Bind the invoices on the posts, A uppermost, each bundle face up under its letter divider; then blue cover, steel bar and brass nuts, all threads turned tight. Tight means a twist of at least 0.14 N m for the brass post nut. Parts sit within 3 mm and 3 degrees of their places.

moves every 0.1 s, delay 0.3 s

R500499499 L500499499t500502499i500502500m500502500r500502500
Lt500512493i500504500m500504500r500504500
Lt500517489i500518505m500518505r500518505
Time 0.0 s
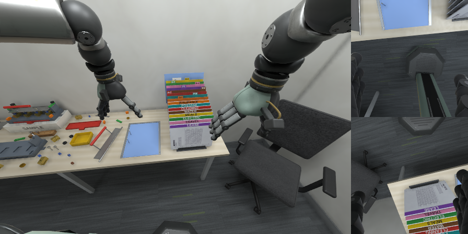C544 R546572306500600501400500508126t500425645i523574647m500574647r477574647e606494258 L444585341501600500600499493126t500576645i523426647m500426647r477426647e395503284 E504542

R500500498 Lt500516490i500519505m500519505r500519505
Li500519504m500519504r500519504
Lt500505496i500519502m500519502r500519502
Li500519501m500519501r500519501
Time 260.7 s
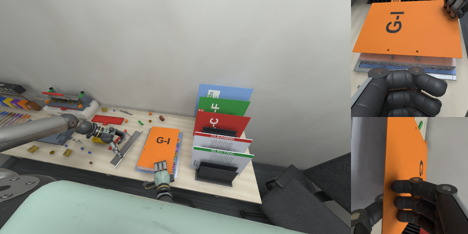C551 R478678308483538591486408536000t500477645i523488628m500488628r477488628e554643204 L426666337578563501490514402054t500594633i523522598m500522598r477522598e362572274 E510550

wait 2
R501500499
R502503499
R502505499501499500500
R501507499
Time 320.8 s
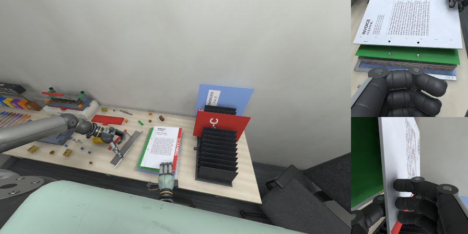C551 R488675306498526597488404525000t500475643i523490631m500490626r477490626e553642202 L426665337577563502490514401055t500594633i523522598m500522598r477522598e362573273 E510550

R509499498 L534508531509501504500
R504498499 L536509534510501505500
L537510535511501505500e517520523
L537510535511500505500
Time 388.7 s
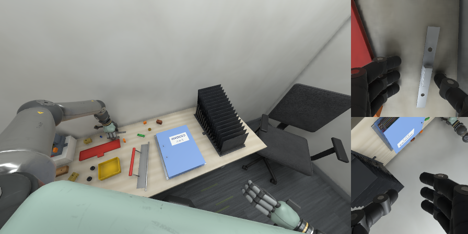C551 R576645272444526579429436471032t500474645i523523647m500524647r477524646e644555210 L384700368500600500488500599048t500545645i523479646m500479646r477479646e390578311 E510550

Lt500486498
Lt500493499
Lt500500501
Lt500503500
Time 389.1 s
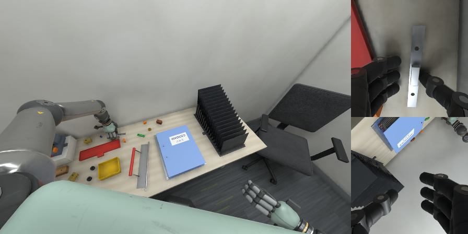C551 R576645272444526579429436471032t500474645i523523647m500524647r477524646e644555210 L384700368500600500488500599024t500520645i523479646m500479646r477479646e390578311 E510550

Lt500503500
Lt500502500
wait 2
Lt500497500i500502500m500503500r500503500
Lt500496500i500506500m500506500r500506500
Lt500496500i500509500m500510500r500509500
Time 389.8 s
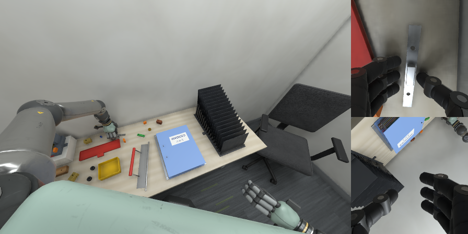C551 R576645272444526579429436471032t500474645i523523647m500524647r477524646e644555210 L384700368500600500488500599023t500519645i523479646m500479646r477479646e390578311 E510550

Lt500496500i500504500m500505500r500504500
Lt500496500i500504500m500505500r500505500
Lt500499500i500500501m500501500r500501500
Lt500497498i500502499m500502499r500502499
Lt500495498i500502499m500503499r500502499
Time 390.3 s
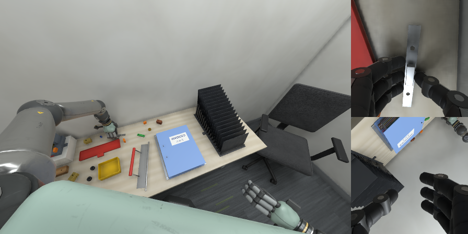C551 R576645272444526579429436471032t500474645i523523647m500524647r477524646e644555210 L384700368500600500488500599011t500516645i523486646m500486646r477486646e390578311 E510550

hold
Li500502500m500504499r500502500
hold
hold
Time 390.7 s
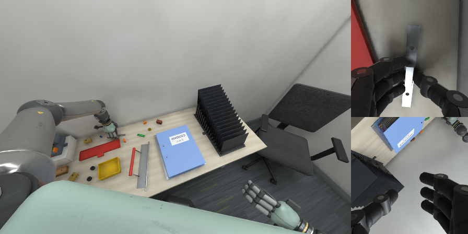C551 R576645272444526579429436471032t500474645i523523647m500524647r477524646e644555210 L384700368500600500488500599009t500513644i523488646m500487647r477488646e390578311 E510550

Lt500496499m500505499
hold
Lm500505498
Li500502500m500506498r500501500
hold
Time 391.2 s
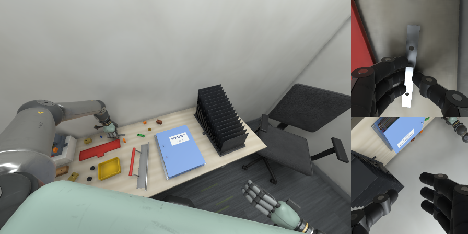C551 R576645272444526579429436471032t500474645i523523647m500524647r477524646e644555210 L384700368500600500488500599008t500513644i523489646m500487647r477490646e390578311 E510550

Lt500495498
hold
L500498499
L500497499
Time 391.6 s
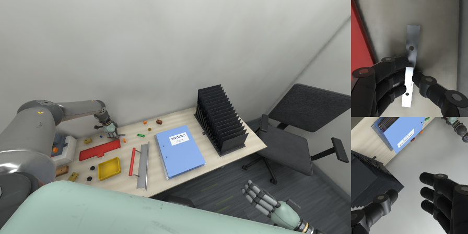C551 R576645272444526579429436471032t500474645i523523647m500524647r477524646e644555210 L384700368500600500488500599008t500513644i523490646m500487647r477490646e390578311 E510550

L500493499
L500488499
L500481499
L499473499500499500500
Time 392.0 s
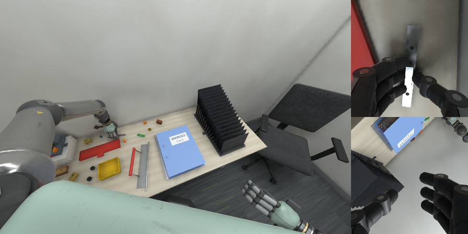C551 R576645272444526579429436471032t500474645i523523647m500524647r477524646e644555210 L384699368500600500488500599008t500513644i523490646m500487647r477490646e390578311 E510550

L502467498500497500500
L505462496500492500500
L510458495500486500500e486477490
L515454494500480500500e487476488
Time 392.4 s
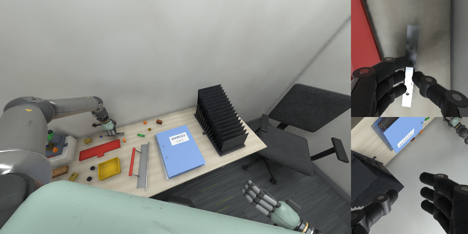C551 R576645272444526579429436471032t500474645i523523647m500524647r477524646e644555210 L384692368500600500488500599008t500513644i523490646m500487647r477490646e386573309 E510550

L519455491500477500500e487481489
L523460489500476500500e489486491
L531470487500475500500e494492493
L539483484500475500500e498497499
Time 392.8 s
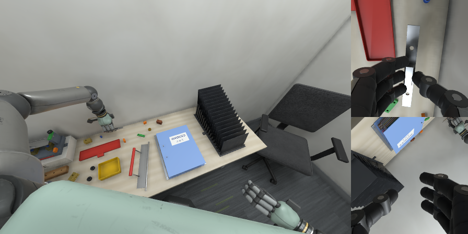C551 R577645272444526579429436471032t500474645i523523647m500524647r477524646e644555210 L389674367500600500468500595008t500513644i523490646m500487647r477490646e379562304 E510550

L544493482500475500500e503498502
L548497480500475499500
L549499480500476499500
L550500479500475500500
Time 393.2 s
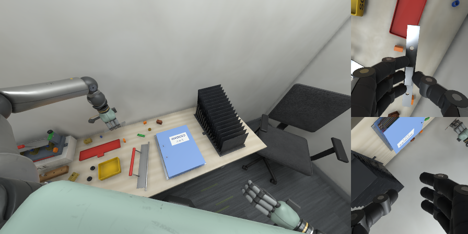C551 R577645272444526579429436471032t500474645i523523647m500524647r477524646e644555210 L402661361499600501436499577008t500513644i523490646m500487647r477490646e375558300 E510550

L549499479500475500500
L548499480500476499500
L548499480500476499500e520503519
L548499479500475500500e524502521
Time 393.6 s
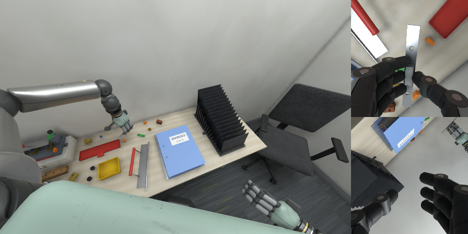C551 R576645272444526579429436471032t500474645i523523647m500524647r477524646e644555210 L423660353499600500412499547008t500513644i523490646m500487647r477490646e378559304 E510550

L549499479500475500500t500496499i500501499m500507497e527503522
L548500480500476499500e531498523
L545501481500477499500e531499521
L541504482500480499500e530504518
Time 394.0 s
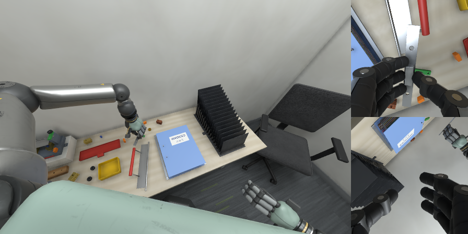C551 R576646272444526579429436471032t500474645i523523647m500524647r477524646e644556210 L445660344499600500401499512008t500513644i523490646m500487647r477490646e387562312 E510550

L535508484500484499500
L528511487500489500500
L521511490500493500500
L513508494500496499500
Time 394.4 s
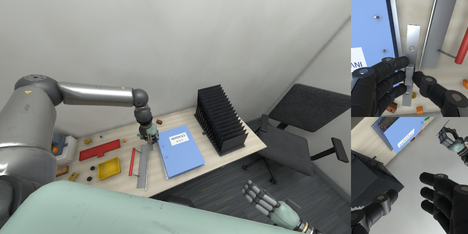C551 R576645272444526579429436471032t500474645i523523647m500524647r477524646e643555210 L465661336500600500402500479008t500513645i523490646m500487647r477490646e400562321 E510550

L506504496500498499500
hold
L499500499
hold
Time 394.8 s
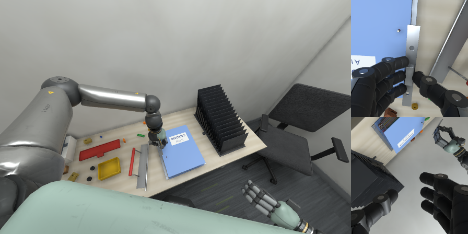C551 R576645272444526579429436471032t500474645i523523647m500524647r477524646e643555210 L475666331500600500406500467008t500513645i523490646m500487647r477490646e408566324 E510550

hold
hold
hold
hold
L498499499
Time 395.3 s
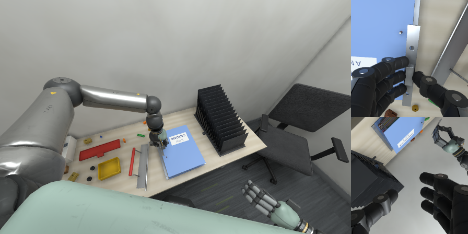C551 R576645272444526579429436471032t500474645i523523647m500524647r477524646e643555210 L476666331500600499406500466008t500513645i523490646m500487647r477490646e409567325 E510550

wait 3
Li500498500r500498500
hold
hold
Li500498500r500498500
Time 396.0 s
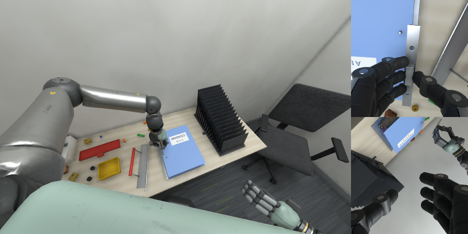C551 R576645272444526579429436471032t500474645i523523647m500524647r477524646e643555210 L476666331500600499406500466008t500513645i523490646m500487647r477490646e409567325 E510550

Lr500498500
Li500498500r500498500
Lr500497500
hold
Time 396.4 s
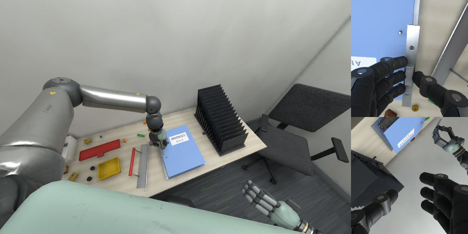C551 R576645272444526579429436471032t500474645i523523647m500524647r477524646e643555210 L476666331500600499406500466008t500513645i523488646m500487647r477488646e409567325 E510550

hold
L501505499501499499500
L503511498501499498500
L506517497501500497500
L508521497502500495500
L509522497502500495500
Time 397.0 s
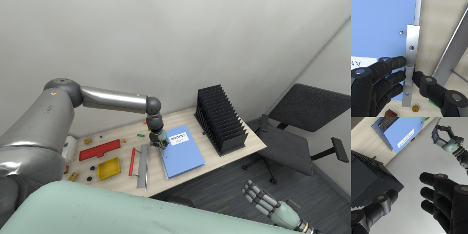C551 R576645272444526579429436471032t500474645i523523647m500524647r477524646e643555210 L476668331501600500406501466008t500513645i523486646m500487647r477485646e409567325 E510550

L507520497501500495500
L504514497501500497500e501507499
L501508499
hold
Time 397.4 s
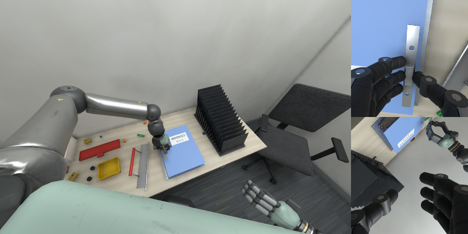C551 R576645272444526579429436471032t500474645i523523647m500524647r477524646e643555210 L480677330507600502406507466008t500513645i523486646m500487647r477484646e409574323 E510550

L499500499500500499500
hold
hold
hold
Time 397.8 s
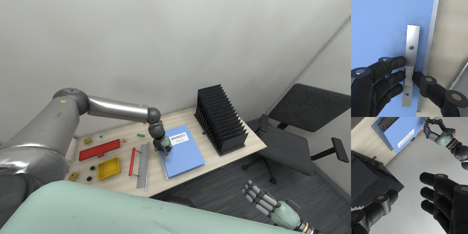C551 R576645272444526579429436471032t500474645i523523647m500524647r477524646e643555210 L481681330509600503407509466008t500513645i523486646m500487647r477484646e409576323 E510550

hold
L500500499
L500500499500500501500
L500501499
L500502500500500501500
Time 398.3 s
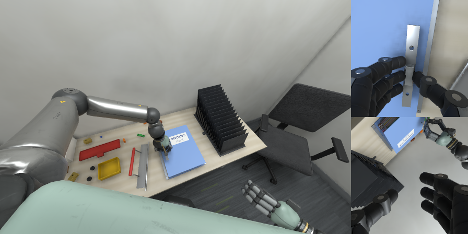C551 R576645272444526579429436471032t500474645i523523647m500524647r477524646e643555210 L481681330510600503407510466008t500513645i523486646m500487647r477484646e409576323 E510550

L500504499
L499505499
L499504500
L499502500
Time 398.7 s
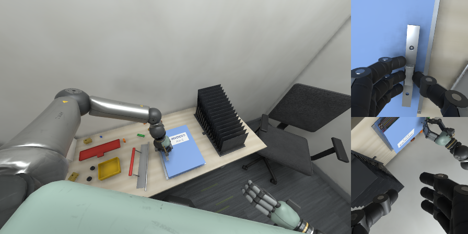C551 R576645272444526579429436471032t500474645i523523647m500524647r477524646e643555210 L482682330508600503406508466008t500513645i523486646m500487647r477484646e410576324 E510550

hold
hold
hold
hold
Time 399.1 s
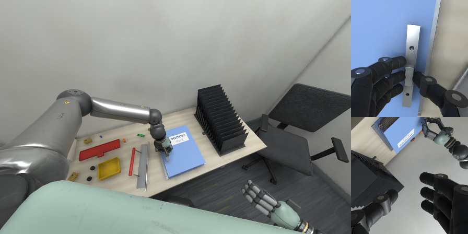C551 R576645272444526579429436471032t500474645i523523647m500524647r477524646e643555210 L482683330508600503406508466008t500513645i523486646m500487646r477484646e411577324 E510550

hold
L499502499
L498503500
hold
L498503500i500498500r500496501
L499504500
hold
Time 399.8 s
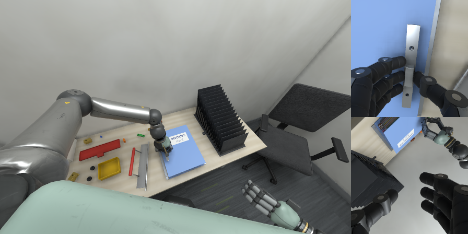C551 R576645272444526579429436471032t500474645i523523647m500524647r477524646e643555210 L482684330508600503406508466007t500513644i523486646m500487646r477484646e411578324 E510550

L499504500t500497499i500498499r500497500
L499505499r500497500
Li500497500r500497500
L498505499
L498506499
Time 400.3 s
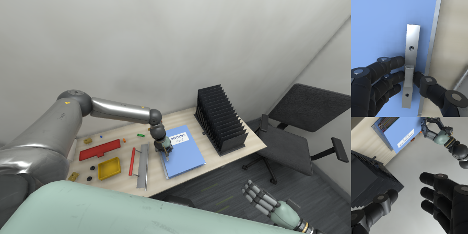C551 R576645272444526579429436471032t500474645i523523647m500524647r477524646e643555210 L482684331508600503406508466007t500513644i523484646m500487646r477481647e411578324 E510550

L498506500
L498506500
L499505500
L500502499i500497500r500497500
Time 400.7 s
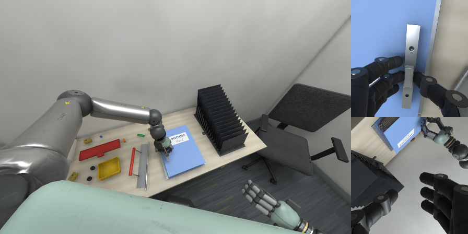C551 R576645272444526579429436471032t500474645i523523647m500524647r477524646e643555210 L482684331508600503406509466008t500513644i523482645m500487646r477478647e411578324 E510550

L500500498m500506498
L499500498i500497500r500497500
Li500496500r500496500
hold
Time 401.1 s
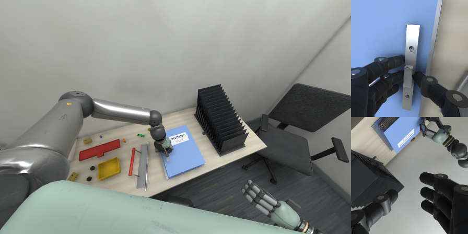C551 R576645272444526579429436471032t500474645i523523647m500524647r477524646e643555210 L482686330508600502406508466010t500515645i523481645m500486646r477477647e412579323 E510550

Li500496500r500496500
hold
hold
hold
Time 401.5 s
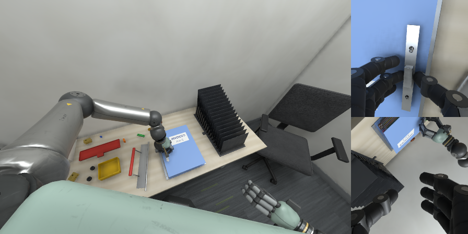C551 R576645272444526579429436471032t500474645i523523647m500524647r477524646e643555210 L482687330508600503406508466010t500514645i523477645m500486647r477473647e412579323 E510550

hold
L499500499
hold
L500500499
L500500499
hold
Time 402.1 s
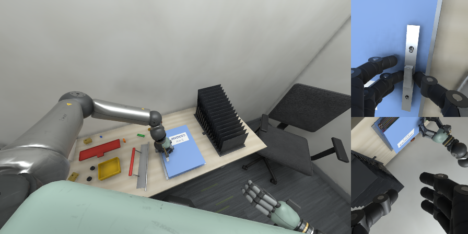C551 R576645272444526579429436471032t500474645i523523647m500524647r477524646e643555210 L482687330508600503406508466010t500514645i523474646m500486647r477470647e412579323 E510550

L499500499
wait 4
Lt500502499i500496501m500498500r500496500
hold
L499500499t500502499i500496500
L499500499t500503499i500497500m500498499r500496500
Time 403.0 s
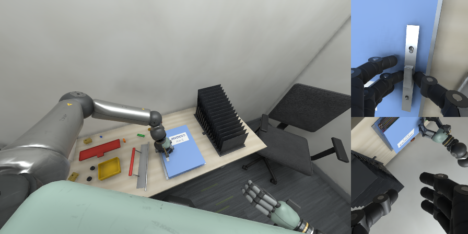C551 R576645272444526579429436471032t500474645i523523647m500524647r477524646e643555210 L482687330508600503406508466010t500514645i523474646m500486647r477470647e412579323 E510550

Lt500504500i500497500r500496500
Lt500505501i500496500m500498500
Lt500506501m500497500r500496500
Lt500507502i500497500m500497501
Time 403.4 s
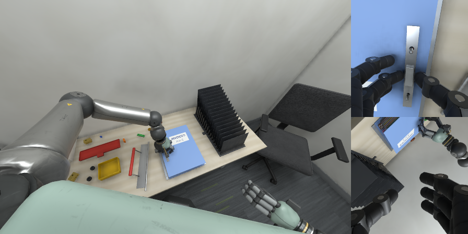C551 R576645272444526579429436471032t500474645i523523647m500524647r477524646e643555210 L482687330508600502406508466014t500516644i523470646m500484646r477466647e412580323 E510550

Lt500507502i500497500m500497501r500497500
Lt500508502i500497500m500497501r500497500
Li500497500m500497500
Lt500507502i500497500
